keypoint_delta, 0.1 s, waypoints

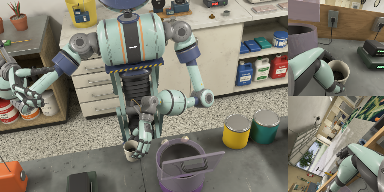R -335 484 676, 99 3 -10, -10 15 -98, 96, tips 15 -12 123, 21 106 124, 4 106 125, -13 107 122. L -132 959 803, -59 77 -23, -35 1 94, 56, tips 15 -10 124, 21 -81 125, 4 -81 125, -12 -75 122. Camera 1925, -5 64 77, 100 8 0

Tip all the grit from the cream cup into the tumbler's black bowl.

R500500500499501500499500500 L501451500502497487492497514t501485499i500509499m500506499r500501500
